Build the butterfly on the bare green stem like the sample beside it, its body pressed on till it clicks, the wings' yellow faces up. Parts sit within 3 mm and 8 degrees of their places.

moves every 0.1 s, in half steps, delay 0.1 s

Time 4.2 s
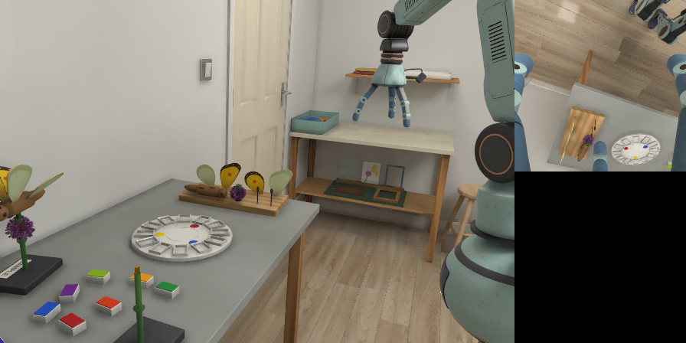C517 R595549554500600499449499414142t500418647i571541647m429541647e617456476

hold
B504502500
B513505500
B525510500
B538516500
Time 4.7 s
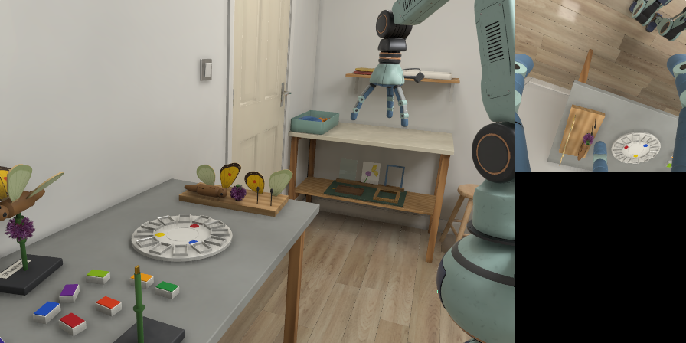C517 R594548554499600499449499414142t500418647i571541647m429541647e615456476

B547520500
B553523500
B556524500
B556523500
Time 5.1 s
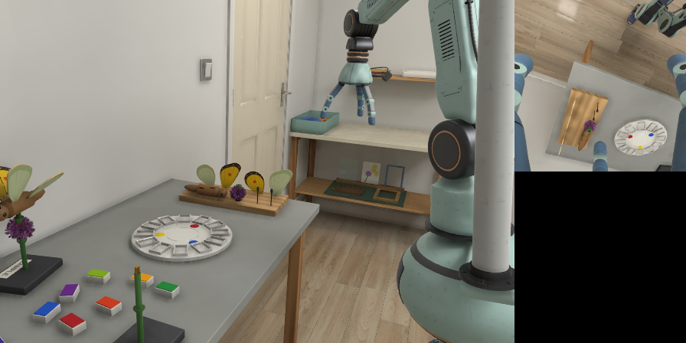C517 R569549558500600499449499414142t500418647i571541647m429541647e594456479

B553522500
B545519501
B537515501
B525510500
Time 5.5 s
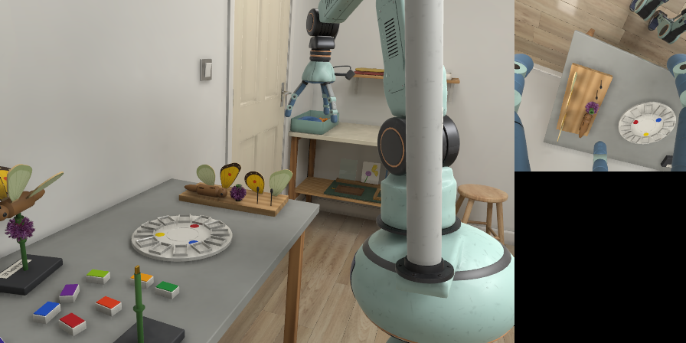C517 R547549561500600499449499414142t500418647i571541647m429541647e570456482

B513505500
hold
hold
hold
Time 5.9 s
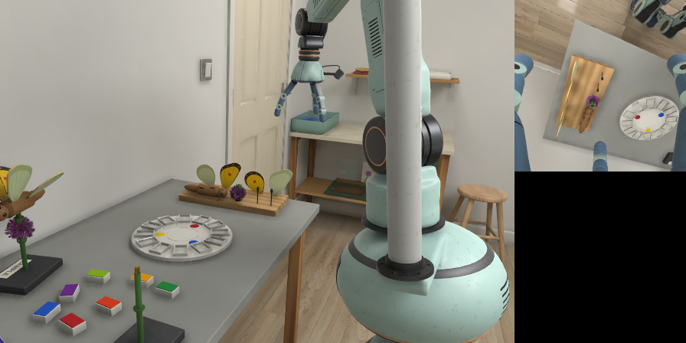C517 R540549562500600499449499414142t500418647i571541647m429541647e562456484

hold
hold
hold
hold
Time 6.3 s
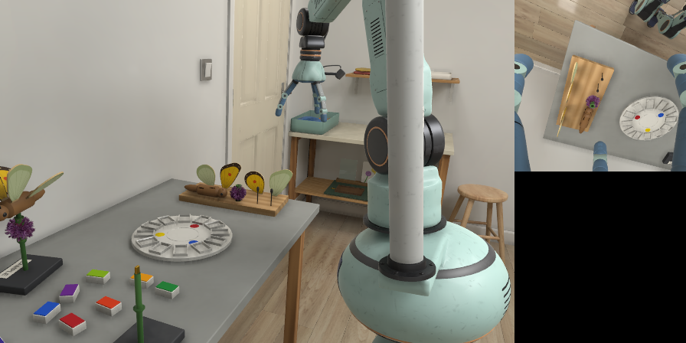C517 R540549562500600499449499414142t500418647i571541647m429541647e562456484

R492500502500502500500t500507500i494497500m506497500
R480500503500504500500t500512500i490494500m510494500
R460514506500512500500t500511500i490494500m510494500
R440532510500520500500t500509499i491495499m509495499
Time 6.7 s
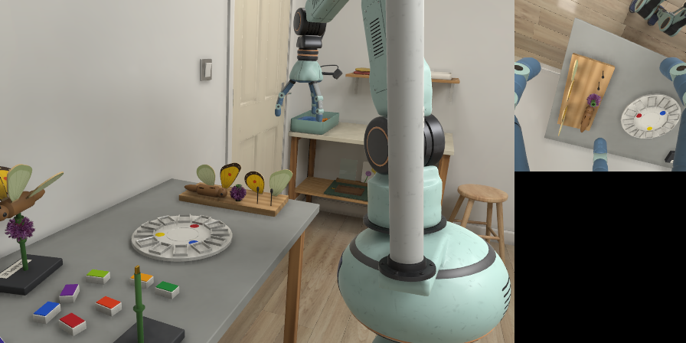C517 R537549562500600499447499415129t500428647i563536647m437536647e562457484

R421550513500532500500t500506500i491495500m509495500
R409564515500544500500t500505500i490495500m510495500
R405574516502548502500t500505500i490494500m510494500
R407578514502548502500t500507500i490494500m510494500
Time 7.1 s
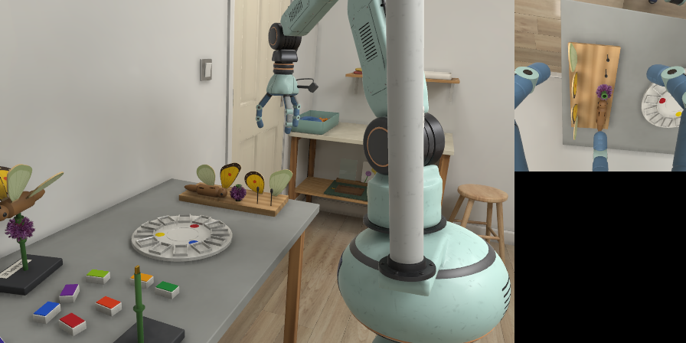C517 R520560565501600499426500432106t500436647i551530647m449530647e555461493

R409584513500548502500t500508500i490494500m510494500
R415588513500546502500t500508500i496498500m504498500
R423590513502544502500t500508500i496498500m504498500
R434588511502542502500t500509500
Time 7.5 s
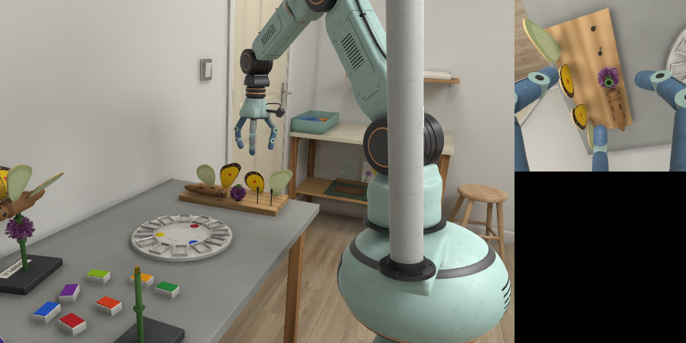C517 R503576567501600499409500458086t500444647i542524647m458524647e543470505

R454578508500530502500t500500499i495497499m505497499
R472566505500518502500t500513498i479488495m521488495
R486546501502510502500t500505499i495497499m505497499
R496528500t500502501i505503501m495503501
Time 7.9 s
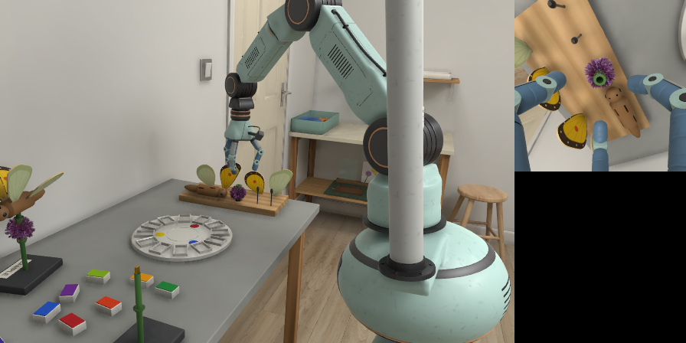C517 R492595569501600499402500481060t500456646i530518645m470518645e534480513

R500514500i511506502
Rm493504501
hold
hold
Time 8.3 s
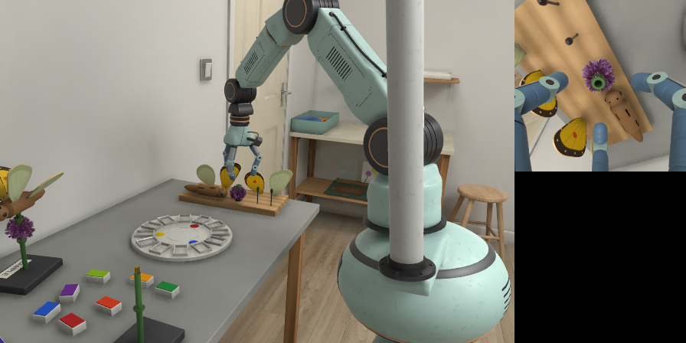C517 R492597569500600500402500482075t500454647i539523646m461523647e532482514

R502512502t500505500i496498500m504497500
R502528502
R502544502t500505499i496498500
R502552502t500506500i496497500m504498500
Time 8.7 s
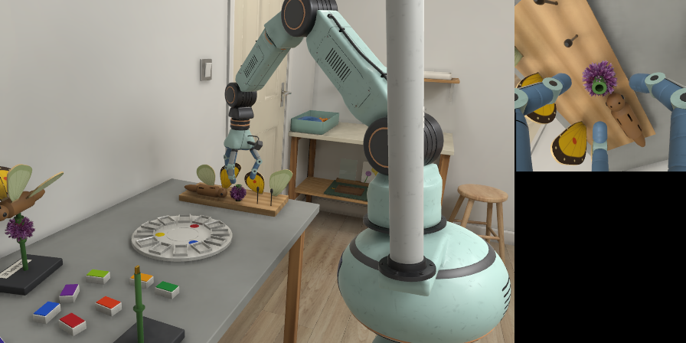C517 R492602569500600500402500482068t500458647i536521646m464521647e532483515

R502552502498500498500t500505500i496497500m504498500
R500544500t500505500i496497500m504498500
R498532500t500505500i496498500m504498500
R500520500t500505500i496498500m504498500
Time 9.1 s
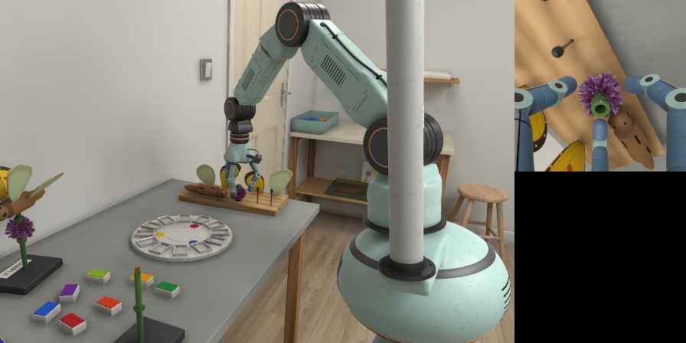C517 R492612569501600498402501482057t500464647i532518646m468518647e529489519

R500508500t500505500i496498500m504498500
Rt500505500i496498500m504498500
Rt500501500i499500500m501500500
Rt500503499i495497499m505497499
Rt500506498i493496498m508495498
hold
Rt500506498i492496497
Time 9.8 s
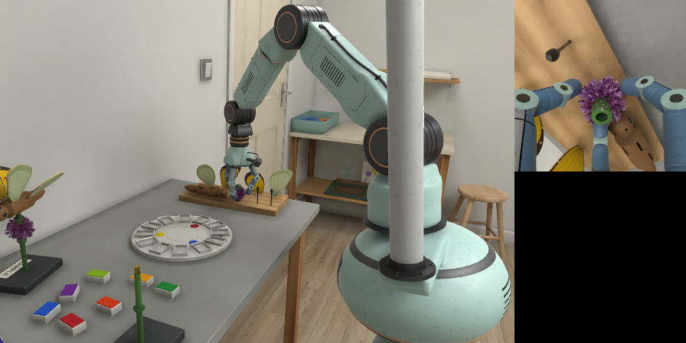C517 R492614569501600499402501482048t500469647i528516647m472517647e528491520

hold
R500498500i493496498
R500488500
R500476500
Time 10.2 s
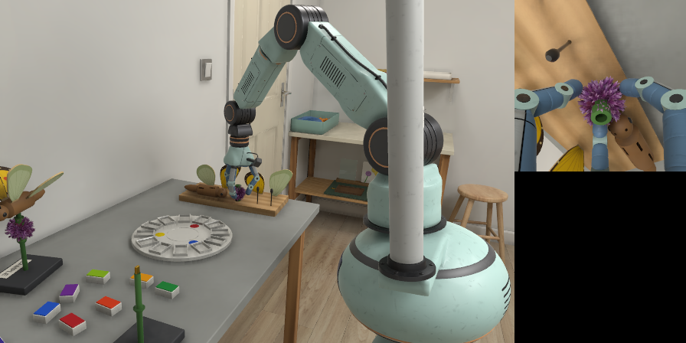C517 R492614569501600499402501482047t500470646i527516646m472516647e528491519

R500460494
R499448484502498500500
R492444458500494500500
R485446429500488500500
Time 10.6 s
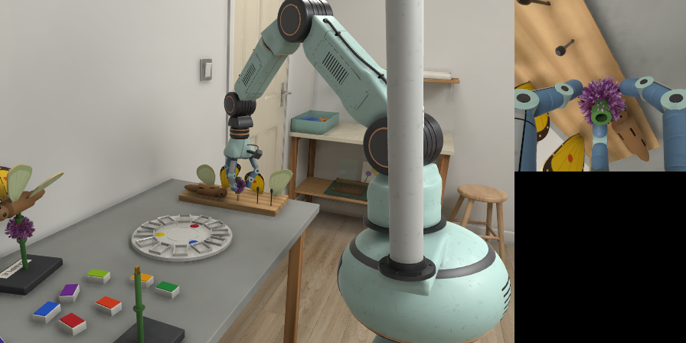C517 R492605568501600499402501482046t500471646i528516646m472515647e530485516

R480448405500482500500
R478450391500476500500i493495498m507498498
R476454383498468500500
R476458383498466500500
